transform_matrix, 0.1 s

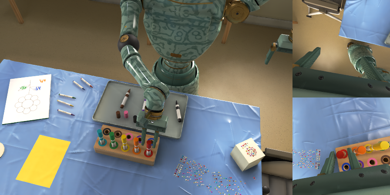R 746 -17 139, 50 -1 -86, -2 -100 0, 33. L 363 440 304, 0 0 -100, 0 -100 0, 110. Base. Camera 1195 73 1046, -58 -13 -80, -23 97 1
right matrix: 0.864 -0.018 0.502 0.746 -0.015 -1.000 -0.010 -0.017 0.502 0.001 -0.865 0.139; gripper: 0.033
left matrix: 1.000 -0.002 -0.003 0.363 -0.002 -1.000 -0.001 0.440 -0.003 0.001 -1.000 0.304; gripper: 0.110
base: 0.000 0.000 0.000

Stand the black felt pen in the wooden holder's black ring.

right matrix: 0.865 -0.010 0.502 0.744 -0.008 -1.000 -0.006 -0.017 0.502 0.002 -0.865 0.139
left matrix: 1.000 -0.001 -0.002 0.362 -0.001 -1.000 -0.001 0.440 -0.002 0.001 -1.000 0.304
